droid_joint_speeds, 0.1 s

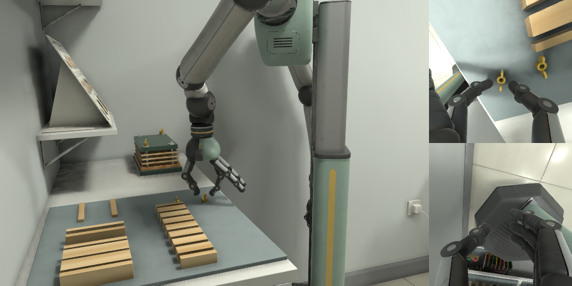R joints -26 15 -57 38 15 -11 -80, -99 -228 512, 1 0 -100, -71 71 -1, 31, tips 0 -25 145, 23 23 146, 0 24 147, -23 23 146. L joints 80 90 -126 126 -50 -25 -60, 247 413 904, 0 0 -100, 100 4 0, 24, tips 0 22 145, 23 -103 129, 0 -20 147, -23 -102 129. Torso joints 893. Base. Camera 32 1357 1236, 19 -96 -21, -98 -19 -3

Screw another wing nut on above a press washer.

[0.00, 0.00, 0.00, -0.01, 0.00, 0.00, 0.00, 0.76, 0.000, 0.000, 0.000, 0.000, 0.000, 0.000, 0.000, 0.000, 0.000, 0.000, 0.000, 0.000, -0.11, -0.12, -0.07, -0.12, 0.21, -0.02, -0.05, 0.81, 0.000, 0.000, 0.000, 0.000, 0.000, 0.000, 0.000, 0.000, 0.000, 0.000, 0.000, 0.000, 0.000, 0.000, 0.000, 0.00]
